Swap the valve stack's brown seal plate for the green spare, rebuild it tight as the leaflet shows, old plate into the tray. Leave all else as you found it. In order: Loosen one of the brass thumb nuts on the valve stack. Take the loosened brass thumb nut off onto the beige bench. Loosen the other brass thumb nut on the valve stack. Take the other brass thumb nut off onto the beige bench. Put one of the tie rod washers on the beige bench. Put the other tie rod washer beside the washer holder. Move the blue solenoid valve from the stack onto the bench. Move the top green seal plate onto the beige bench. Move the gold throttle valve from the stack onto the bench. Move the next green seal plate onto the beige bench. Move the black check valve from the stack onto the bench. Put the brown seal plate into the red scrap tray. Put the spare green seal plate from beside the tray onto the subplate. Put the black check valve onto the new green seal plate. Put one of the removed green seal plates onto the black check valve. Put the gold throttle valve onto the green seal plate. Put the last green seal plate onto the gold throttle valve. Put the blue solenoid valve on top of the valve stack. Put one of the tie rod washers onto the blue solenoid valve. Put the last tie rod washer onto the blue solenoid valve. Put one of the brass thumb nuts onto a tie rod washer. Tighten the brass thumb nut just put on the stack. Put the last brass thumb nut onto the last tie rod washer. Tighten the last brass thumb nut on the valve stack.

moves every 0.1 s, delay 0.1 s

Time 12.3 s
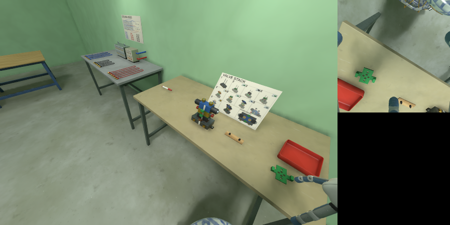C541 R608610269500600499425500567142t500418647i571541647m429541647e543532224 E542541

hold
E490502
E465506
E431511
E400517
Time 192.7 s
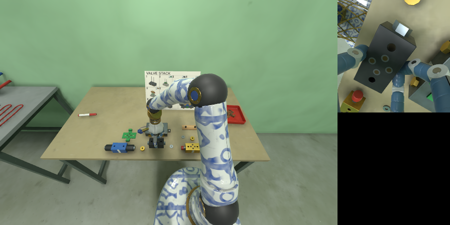C548 R483661342500598480502520598031t500455646i505512642m494512642e526546309 E500548

R499447521
R499449524500500499500
R498450526
R498452529
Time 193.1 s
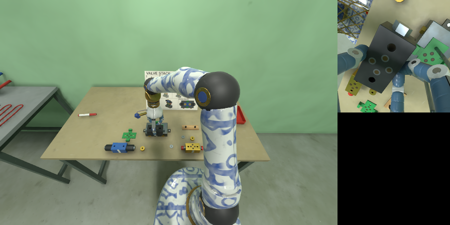C548 R482638351500598481502519598031t500455646i505512642m494512642e527542304 E500548

R498455532501499500500
R498462536
R497470537
R498489530
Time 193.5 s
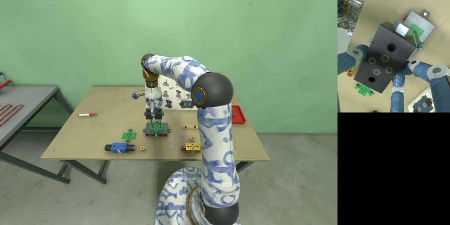C548 R481619365500598482501518598031t500455646i505512642m494512642e526546309 E500548

R499505519501500499500
R499507508
hold
hold
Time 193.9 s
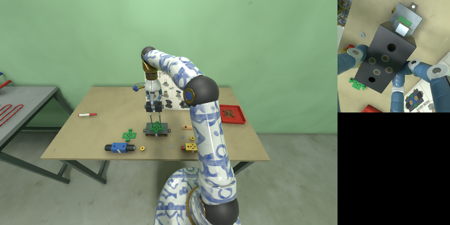C548 R481618374501598483501517598031t500455646i505512642m494512642e523552316 E500548

hold
hold
R501502499501500501500
R501507498
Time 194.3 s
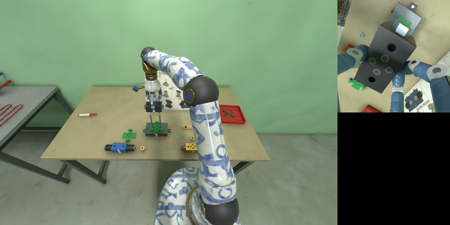C548 R481618374501599483501517599031t500455646i505512642m494512642e523552315 E500548

R501508498501501501500
R501508499501501501500e506498499
R501506499
R500505499
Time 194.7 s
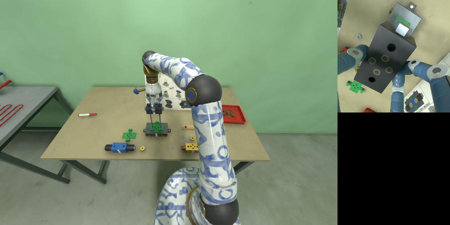C548 R481622373500599485502515599031t500455646i505512642m494512642e524551314 E500548

R499505500500500500500
R500504500
hold
R501499499
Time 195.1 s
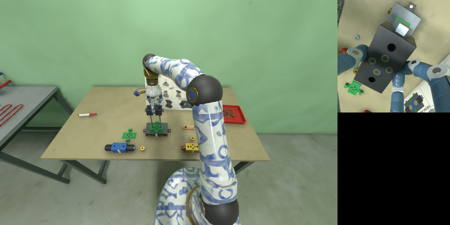C548 R481625373500599485502515599031t500455646i505512642m494512642e525551315 E500548

hold
hold
R500506500
R500515500
R500521500
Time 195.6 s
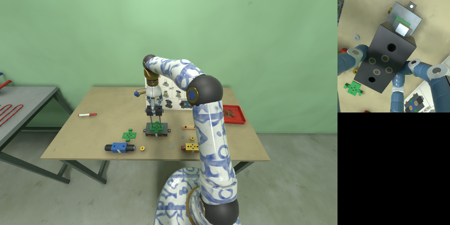C548 R481626373500599485502515599031t500455646i505512642m494512642e525551315 E500548

R500524500
R500525500
R501525500499500500500
R501525500
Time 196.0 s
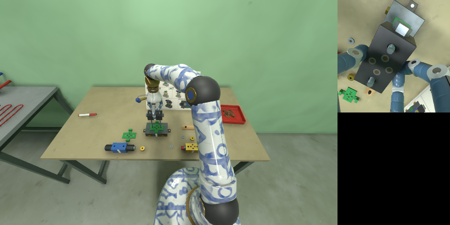C548 R481637373500599485502515599031t500455646i505512642m494512642e524553317 E500548

R500525500499500500500
R500526500
R501526500
R501525499
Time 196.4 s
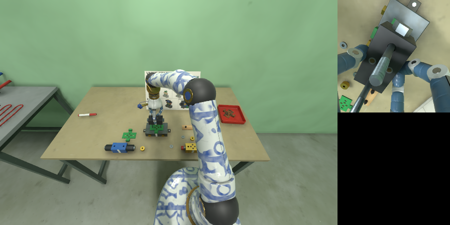C548 R481649373500599484502516599031t500455646i505511642m494512642e523557321 E500548

R500524499i480480480
R500520500
R500513500
R500508500
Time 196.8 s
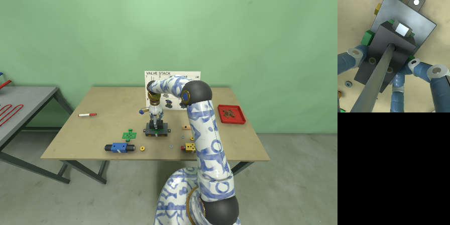C548 R481660373500599484502516599031t500455646i505511642m494511642e522561324 E500548

R500506500
R500503500
hold
hold
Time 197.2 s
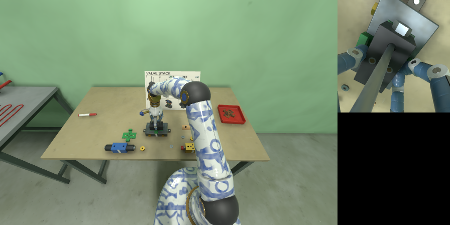C548 R481663374500599484502516599031t500455646i505511642m494511642e522562325 E500548

R501503499t500517497i489489492m511490492
Rt500501500i499500500m501500500
Rt500499500i501500500m499500500
R500502500t500499500i501501500m498501500
Rt500499500i502501500
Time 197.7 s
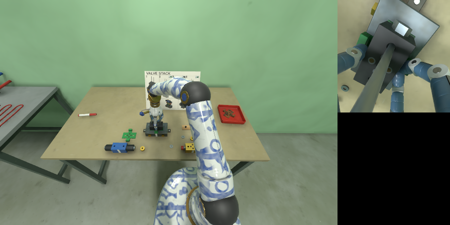C548 R481663373500599484502516599034t500453646i506512642m493512642e522563325 E500548

Rt500498500i502501500m498501500
Rt500492500i515505502m486505502
Rt500486500i527510504m472511504
Rt500483500i534514504m466514504
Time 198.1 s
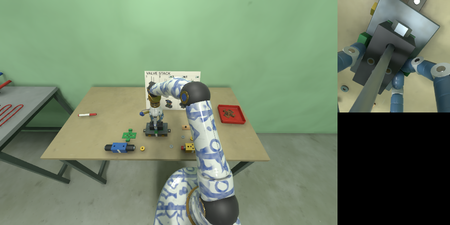C548 R481664373500599484502516599046t500447646i513514643m486514643e522563325 E500548

Rt500489500i528511502m473511502
Rt500496500m484506500
Rt500502500m492502500
Rt500504500
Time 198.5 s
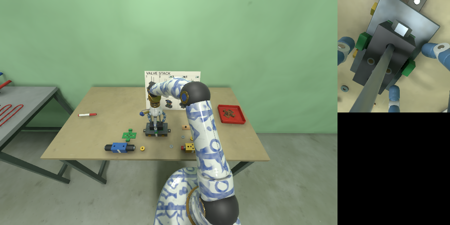C548 R481664373500599484502516599096t500434647i544526647m456526646e522563325 E500548

Rt500505500
Rt500505500i501500500
Rt500505500
Rt500504500
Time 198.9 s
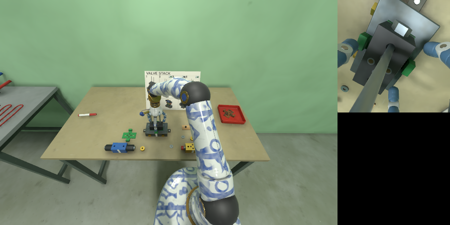C548 R481664373500599484502516599095t500440647i546527646m453527647e522563325 E500548

R500495500t500504500
R500488500t500504500
R500477499
R500466500
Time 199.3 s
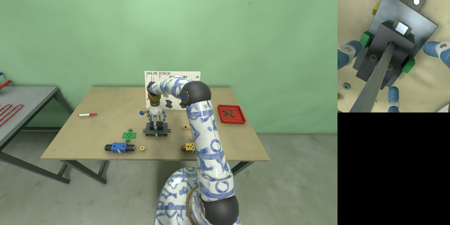C548 R481660373500599484502516599092t500445647i546527646m453527647e522562325 E500548

R501459500e506487490
R501457499e506488490
R500457500
R500457500
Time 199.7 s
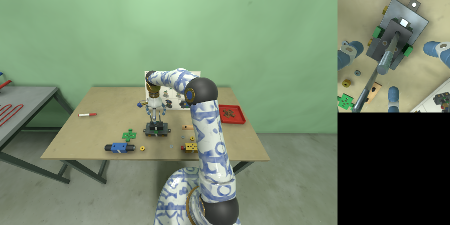C548 R481642373500599484502516599091t500446647i546527646m453527647e524556320 E500548

R500457500
R500457500
R497459499
R491462499500502500500
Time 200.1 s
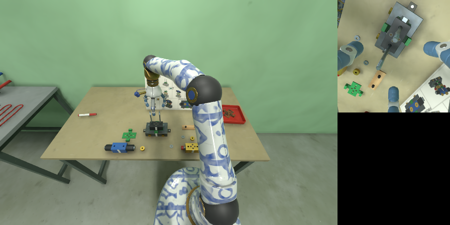C548 R481624373500599484502516599091t500446647i546527646m453527647e524552316 E500548

R479478498500504501500t500505500i495497500m505498500
R465502497500507501500t500510500i490494500m510495500
R456520497500508502500t500511500i489494500m510494500
R456528497501508502500t500512500i490494500m510494500
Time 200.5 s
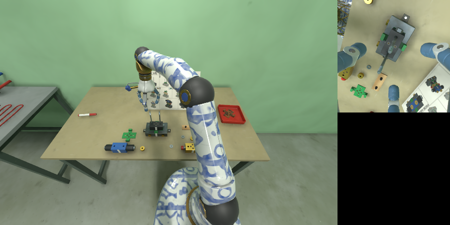C548 R470618373497599485509515598079t500452647i540523646m459524647e520553316 E500548

R459532497501509502500t500512500i490494500m510494500
R462535497501509503500t500512500i490494500m511494500
R464538498501509503500t500512500i490494500m511494500
R467541498501509503500t500506500i496498500m505497500
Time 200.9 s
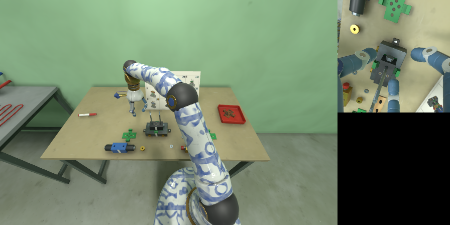C548 R452632371493599486521515597051t500467647i529517646m471517647e511560319 E500548

R471543498501509503500t500508497i490494496m511494496
R475546498501509503500t500502500i498499500m502499500
R479547499501509503500t500503500i497498500m503498500
R483546499501508503500t500500501i500500501m501499501
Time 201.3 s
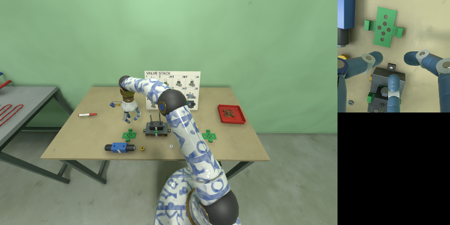C548 R440651371488599488533515593035t500474646i522513645m478513645e503568322 E500548

R488540499500507502500t500513495i484491493m517490492e495517508
R493529499500505502500t500501501i500500501m501500501
R497517500t500506498i492496497m508496497
R500507500501501501500t500494503i507504504m492505504
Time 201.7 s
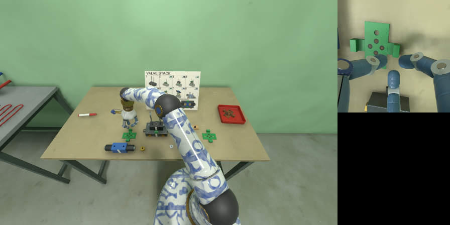C548 R435666370485598489541517590021t500480645i516509644m486508644e500575325 E500548

Rm494503502
hold
hold
R499506500
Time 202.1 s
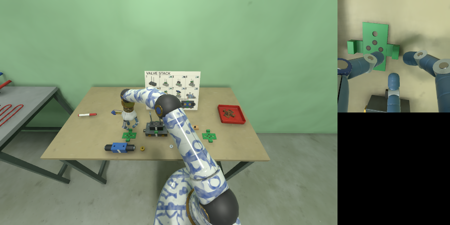C548 R435667370484598490541516590032t500476647i520512647m480512646e500576325 E500548

R499513500
R500518500
R500519500
R500515500
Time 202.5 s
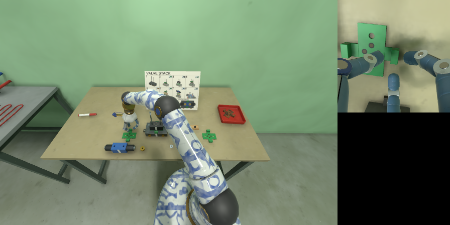C548 R435673370484598490541516590033t500476647i521512647m479512647e499578326 E500548

R500511500
hold
R500501500
Rt500503500i497498500m502499500
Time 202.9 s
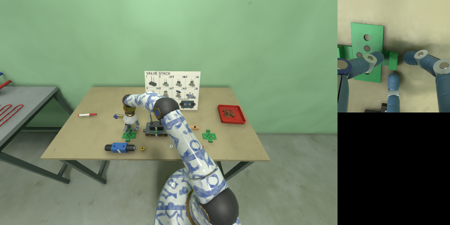C548 R435677370484598490541516590032t500476647i521512647m479512646e498581327 E500548

Rt500505500i495497500m504498500
Rt500505500
Rt500505500i495497500m504498501
Rt500505500i495497500m504498500
Rt500505500i495497500m504498500
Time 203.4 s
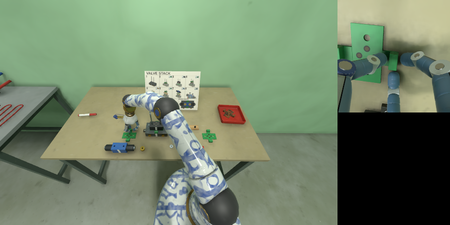C548 R435677370484598490541516590023t500481647i516509647m483510646e499581327 E500548

Rt500505500i495497500m505497500
Rt500505500i495497500
Rt500500499i499500499m504498500
Rm505497500
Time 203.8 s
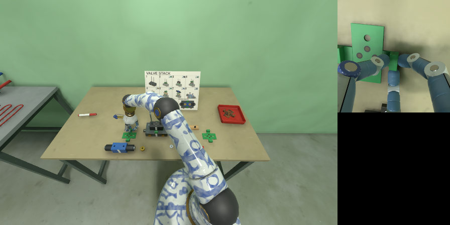C548 R435677370484598490541516590013t500485647i512507648m487507647e499580327 E500548

Rt500507497i492495496m506496497
Rt500512495i486491493m510494493
Rt500512495
Ri488491493m509495494
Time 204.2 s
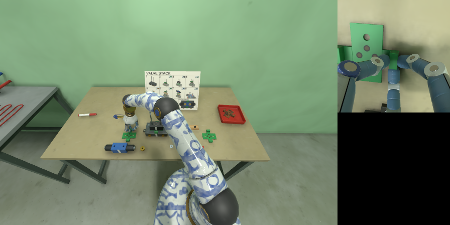C548 R435677370484598490541516590009t500486647i511507647m490506646e499581327 E500548

hold
Ri489490493
hold
R500499500
R500496500
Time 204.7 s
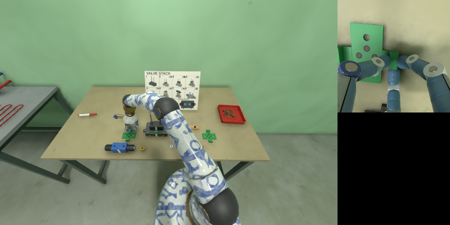C548 R435677370484598490541516590008t500487646i510507647m491505646e499581327 E500548

R500491500
R500482500i490489493m508495495
R501473500
R504461500
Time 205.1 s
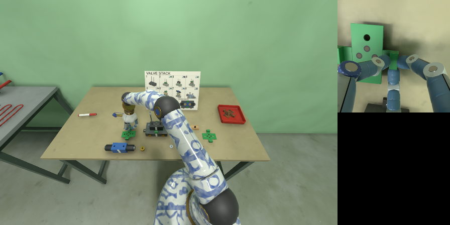C548 R435671370484598490541516590008t500487646i510507647m491505645e499578326 E500548

R507452501
R510449502500500500500t500511495i489488492
R513450502t500513494i487487491m510494494
R518451503t500514494i486486490m512493493
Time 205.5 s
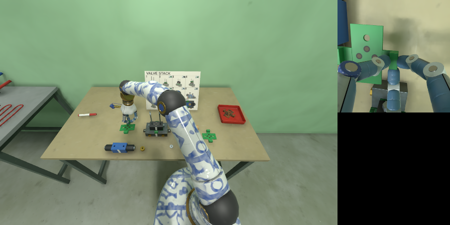C548 R438651371484598490541516590008t500486647i510507647m491505645e503569322 E500548

R522452504t500515493i485486489
R527455505500501500500
R531459506i485485489m511493493
R536463507
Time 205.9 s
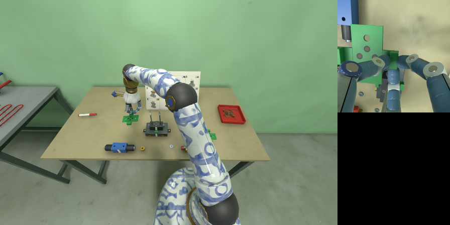C548 R448631373483598491542515589008t500487647i510507647m491505645e510559318 E500548

R540467508
R544474509
R547482509500500500500e527489496
R547495510e526491497
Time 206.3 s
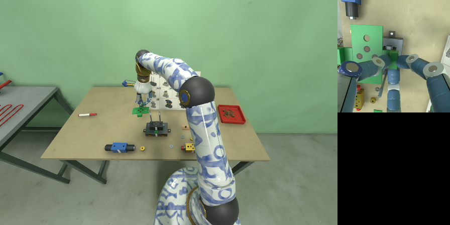C548 R466618377483598491542515589008t500487647i510506647m491505645e519552314 E500548

R544505509e521494498
R530512506
R516513503500501500500
R507508502
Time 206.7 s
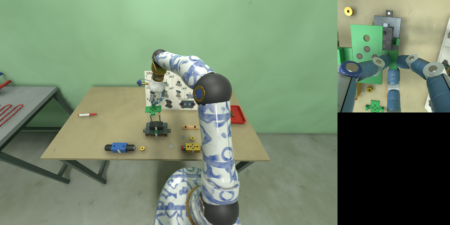C548 R481621379483598491542516589008t500487647i510506647m491505645e529549313 E500548

Rm510493494
R500500500
hold
hold
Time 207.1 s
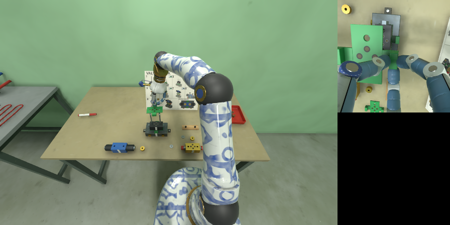C548 R483622380483598492543515589008t500487647i510506647m491505645e530549313 E500548

hold
R501504500498502502500t501515492i486484489m509493494
R501509499497503505500
R501510500
R501508500500501502500
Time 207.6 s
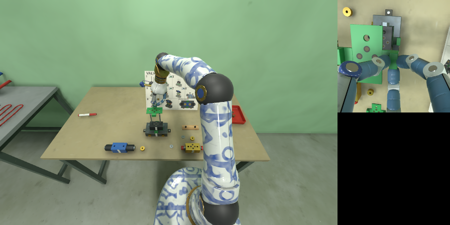C548 R483624379479597490545519588008t500487647i511506647m491505645e531549314 E500548

R500507500
R500506500
hold
Rt501515492m508494495
